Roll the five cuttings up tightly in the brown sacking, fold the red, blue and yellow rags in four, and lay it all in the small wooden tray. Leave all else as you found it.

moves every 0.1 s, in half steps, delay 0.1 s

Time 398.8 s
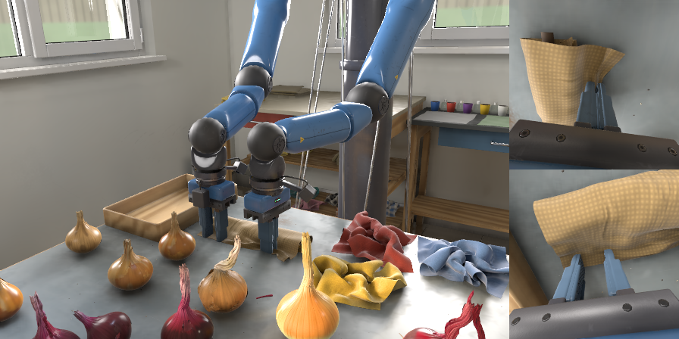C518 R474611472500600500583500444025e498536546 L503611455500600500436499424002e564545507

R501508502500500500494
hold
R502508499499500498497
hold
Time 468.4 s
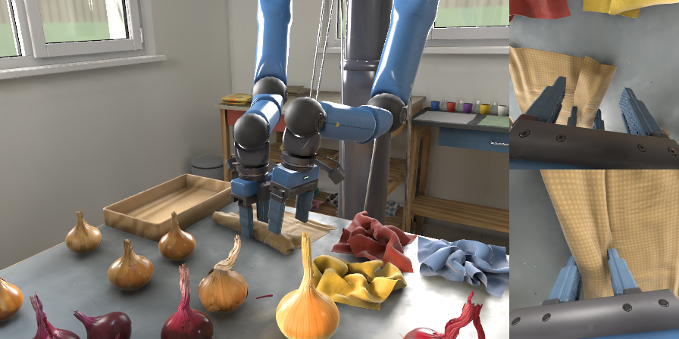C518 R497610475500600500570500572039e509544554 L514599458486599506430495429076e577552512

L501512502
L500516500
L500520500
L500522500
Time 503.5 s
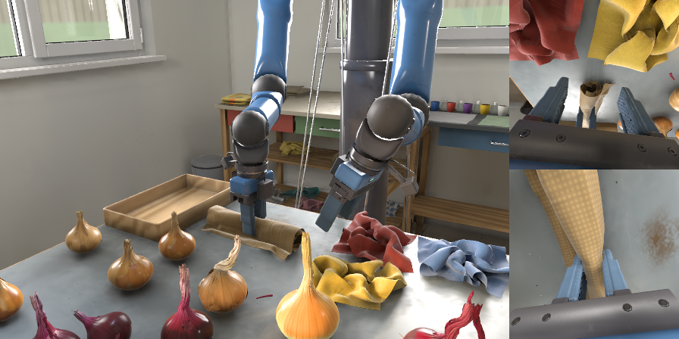C518 R496608473500600500564500577025e509543552 L535591444464591522437494423070e587551503

R500502500
hold
R500500500
hold
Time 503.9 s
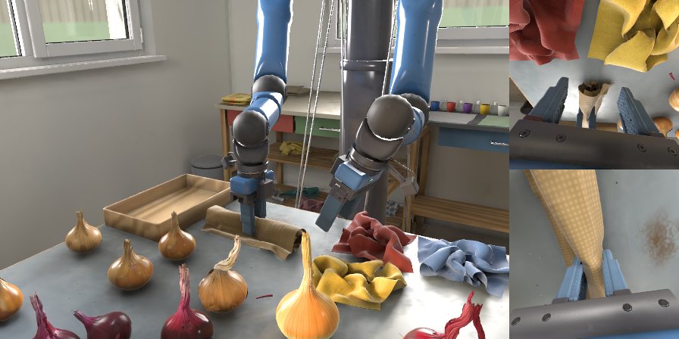C518 R496608473499600500564500577025e509543552 L534591444464591522437494423070e587551503

R500498500
hold
hold
R500498500
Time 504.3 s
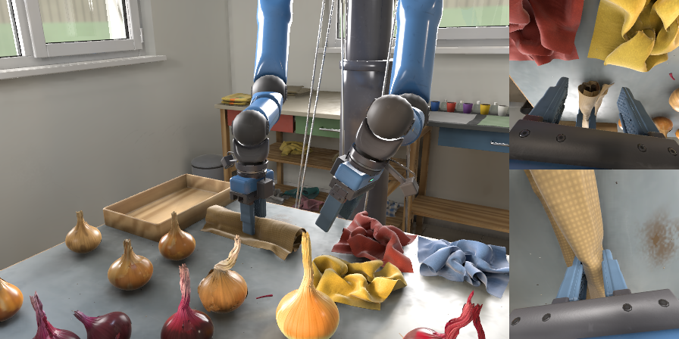C518 R496608473499600500564500577025e509543552 L534591444464591522437494423070e587551503

hold
R500498500
hold
R500496500
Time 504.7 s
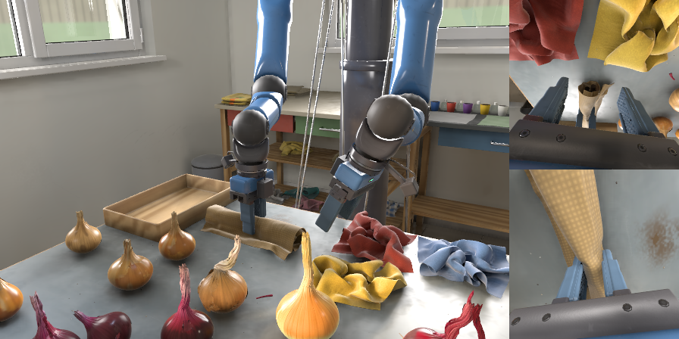C518 R496608473499600500564500577025e509543552 L534591444464591522437494423070e587551503

hold
hold
hold
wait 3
R501496502
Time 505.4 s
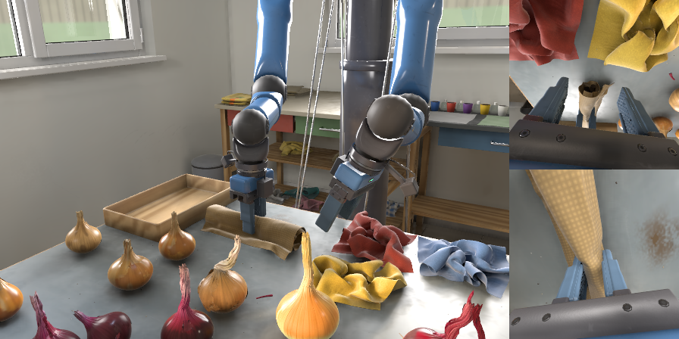C518 R496608473499600500564500577025e509543552 L534591444464591522437494423070e587551503

hold
hold
R500496500
hold
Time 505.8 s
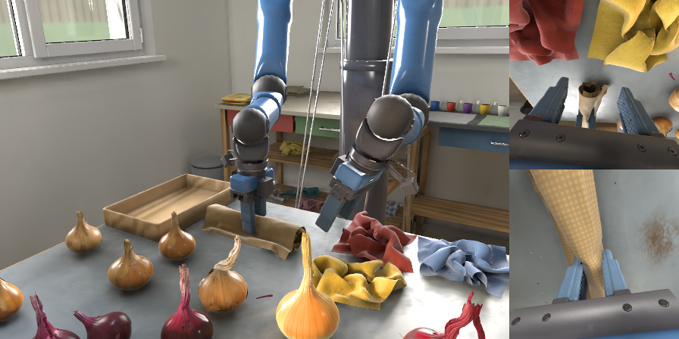C518 R496607474499600500564500577025e509543552 L534591444464591522437494423070e587551503

hold
R500496500
hold
R500496500
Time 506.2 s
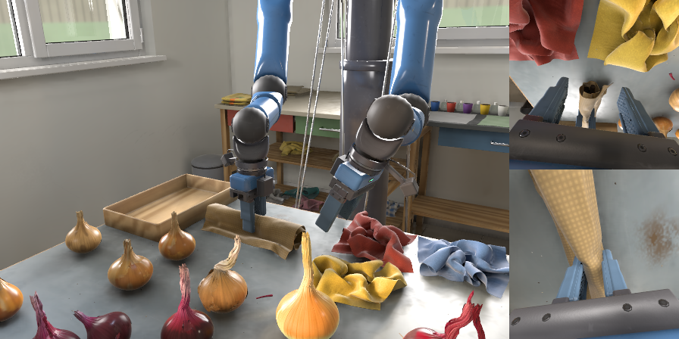C518 R496607473499600500564500577025e509543552 L534591444464591522437494423070e587551503

hold
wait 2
R500498500500500500490
hold
hold
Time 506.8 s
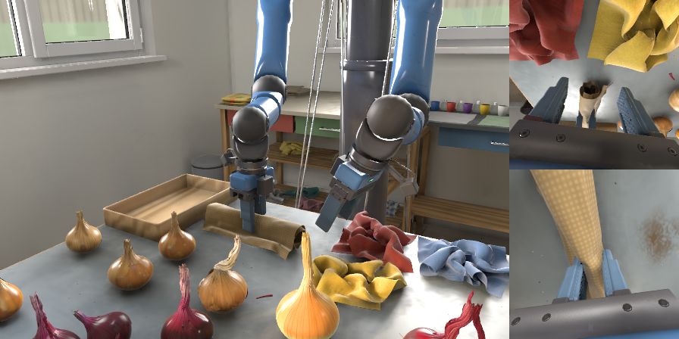C518 R496606473499600500564500577025e509543552 L534591444464591522437494423070e587551503

hold
hold
hold
hold
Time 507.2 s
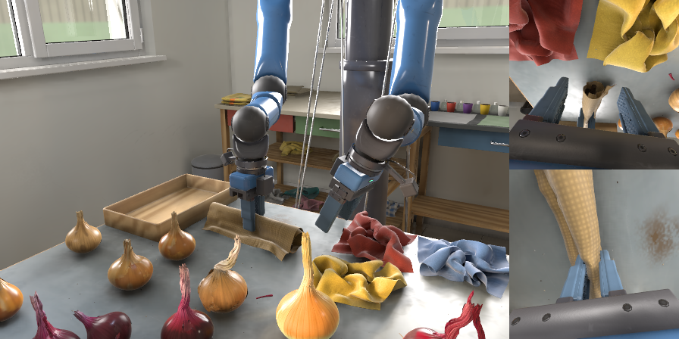C518 R496606473499600499564501577019e509543552 L534591444464591523437494423070e587551503

R500500500
R499498498502500499508
hold
hold
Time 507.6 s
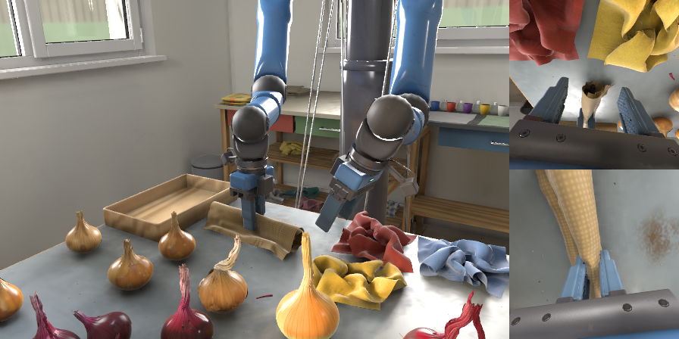C518 R496606473500600500564500577019e509543552 L534591444464591523437494423070e587551503

R501496502
R501494502
R501494502
R500494500
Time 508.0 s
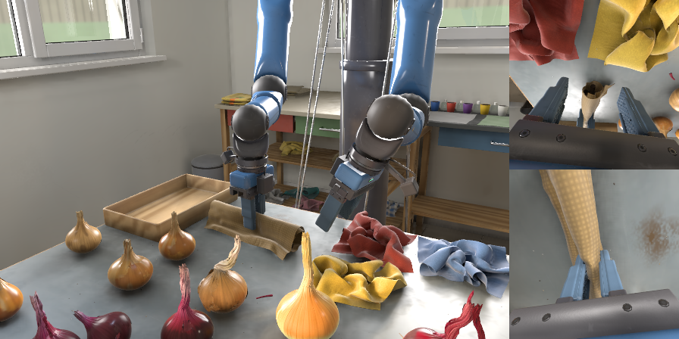C518 R496605474500600500564500577019e509543552 L534591444464591522437494423070e587551503

R500492500
R501490502
R502490503
R501490502
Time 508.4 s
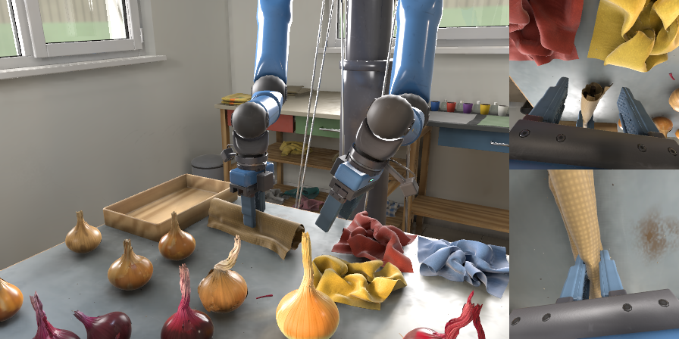C518 R496604474500600500564500577019e509543552 L534591444464591523437494423070e587551503

R501490502
R501490502
R501490502
R501490502
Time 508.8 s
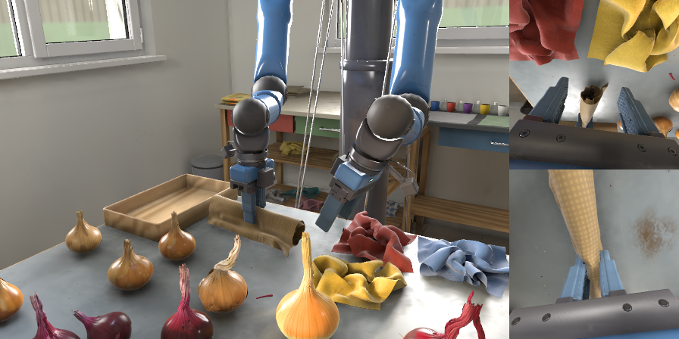C518 R496602474500600500564500577019e509544553 L534591444464591523437494423070e587551503

R501490502
R499490503
R500488504
R500488504
